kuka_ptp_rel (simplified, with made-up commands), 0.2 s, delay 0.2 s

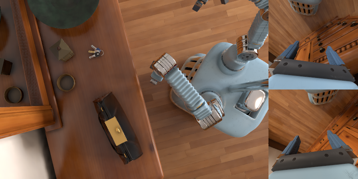R joints -21 9 2 71 -20 107 19, 424 -203 913, 0 0 -100, 0 100 0, 94. L joints -30 12 -8 63 -18 113 17, 425 202 942, 0 0 -100, 0 100 0, 94. Torso joints 246. Camera 453 378 2125, 2 -4 -100, -86 -50 0

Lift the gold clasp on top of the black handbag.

R: PTP_REL {A1 0.05, A2 0.04, A3 -0.03, A4 -0.04, A5 0.01, A6 0.00, A7 -0.05}
L: PTP_REL {A1 0.41, A2 -6.95, A3 0.70, A4 5.09, A5 5.25, A6 -10.15, A7 -0.37}
L: GRIP(90.0)
